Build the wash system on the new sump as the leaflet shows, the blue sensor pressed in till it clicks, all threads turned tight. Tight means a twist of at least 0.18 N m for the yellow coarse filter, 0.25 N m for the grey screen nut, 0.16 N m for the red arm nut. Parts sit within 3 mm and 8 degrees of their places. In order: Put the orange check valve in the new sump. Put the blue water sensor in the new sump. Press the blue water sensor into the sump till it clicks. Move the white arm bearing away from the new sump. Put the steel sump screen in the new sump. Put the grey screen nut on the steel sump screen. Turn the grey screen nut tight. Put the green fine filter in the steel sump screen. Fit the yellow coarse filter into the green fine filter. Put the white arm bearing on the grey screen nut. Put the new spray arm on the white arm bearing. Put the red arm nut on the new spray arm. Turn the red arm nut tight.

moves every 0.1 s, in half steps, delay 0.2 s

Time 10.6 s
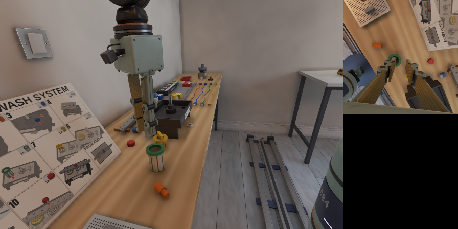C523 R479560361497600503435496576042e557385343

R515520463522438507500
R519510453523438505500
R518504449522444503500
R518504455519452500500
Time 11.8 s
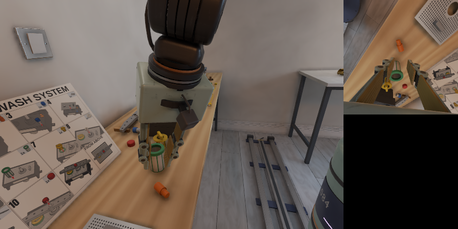C523 R489572338475592531406485469044e556385319

R511526466521462493500
R508518476515472495500
R506512487509484497500
R503504497503494497500
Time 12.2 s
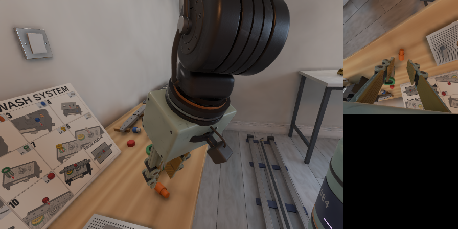C523 R492578331469587538420497440044e549389308

hold
hold
R500500500500500500500
hold
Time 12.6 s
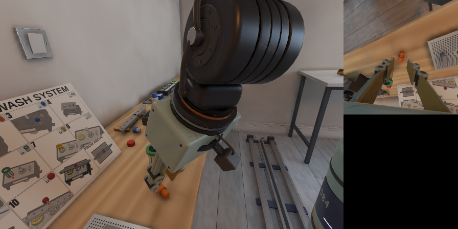C523 R492578330468587539423500436044e547391305

hold
R499506503
R499514503500498500500
R496524506500496500500
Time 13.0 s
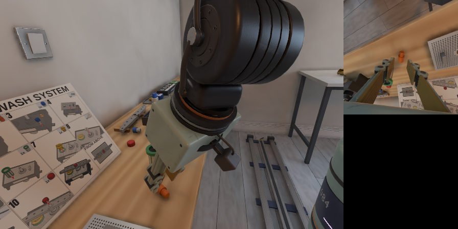C523 R492579330468587539423500436044e547391305

R496530506
R494532506500498500500
R496528506
R498518505
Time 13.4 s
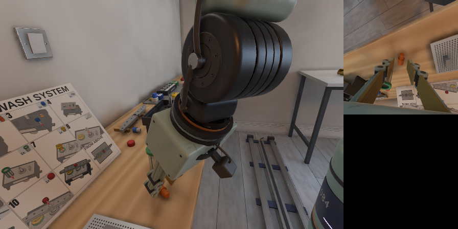C523 R491584331468587538424500435044e542394304

R499510503
hold
hold
hold
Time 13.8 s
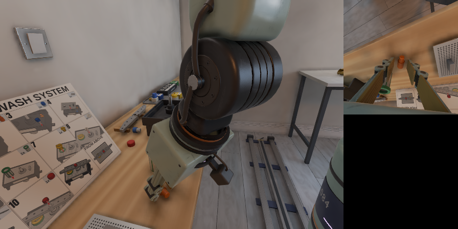C523 R491588332467587538424500435044e537398304

R500500500500500500475
hold
hold
hold
hold
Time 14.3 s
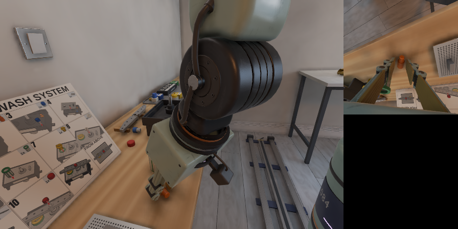C523 R491588332467587538424500435031e537398304

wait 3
R500492500498502501500
R501484502499506503500
R498474505498518505500
R494470508494530508500
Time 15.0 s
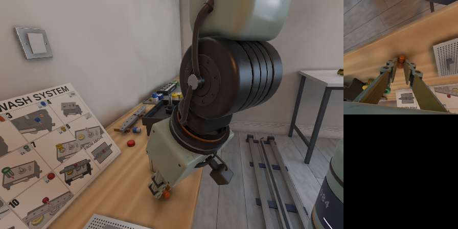C523 R491587332467587538424500435022e537397304

R493466511493544511500
R490464514493554515500
R489466517493558517500
R489466517494560519500
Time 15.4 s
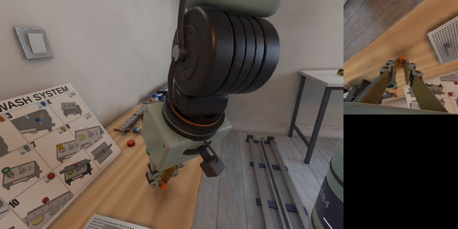C523 R490582333470586540414494449022e543393306

R491466516497560520500
R491466516499558522500
R489468517500558523500
R487470517500558523500
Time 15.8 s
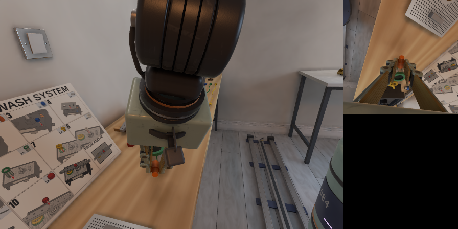C523 R488574337478586546403479491022e547391307

R486476522500558525500
R485482524503558527500
R482490528505556526500
R479496531506556528500
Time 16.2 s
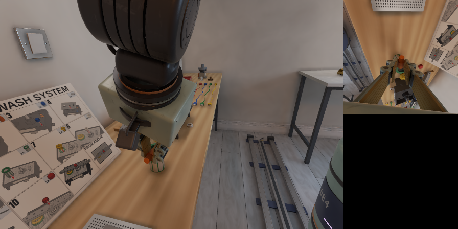C523 R485566341486583553416461539022e548390308

R478500535508556529500
R478498535509554531500
R478498533511552530500
R478498533511552532500
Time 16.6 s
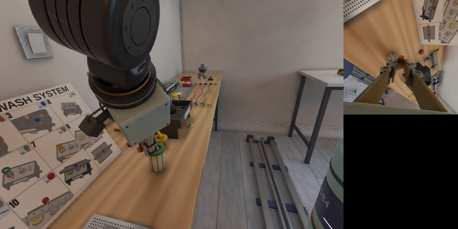C523 R480565348495580560450446568022e541394309

R480500533512552534500
R480500533512550534500
R478502529515550535500
R480508528516550535500
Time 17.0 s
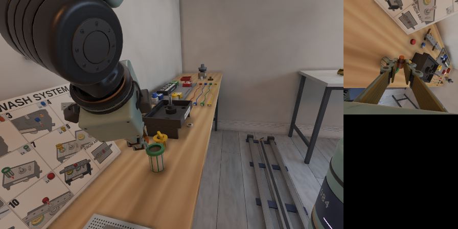C523 R476565355502576565495435576022e534399310

R484516527517548536500
R485524524518548538500
R485526522520546538500
R485528522520546538500
